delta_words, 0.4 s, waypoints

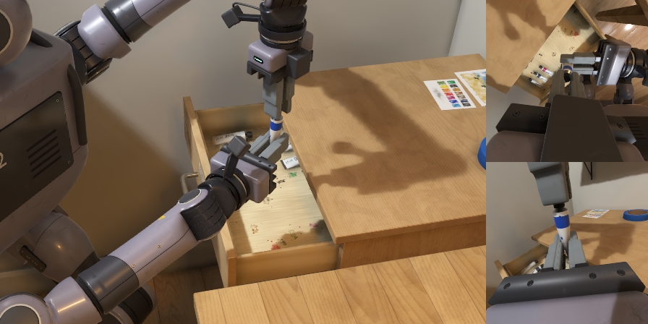R 70 714 894, 57 -2 82, 82 -2 -57, 13. L 68 640 890, 1 100 1, -71 2 -71, 13. Camera 1552, 1 65 76, 100 -2 0

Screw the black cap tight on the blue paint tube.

R right 0 tipaway 0 close 4 L left 1 tipaway 0 open 24
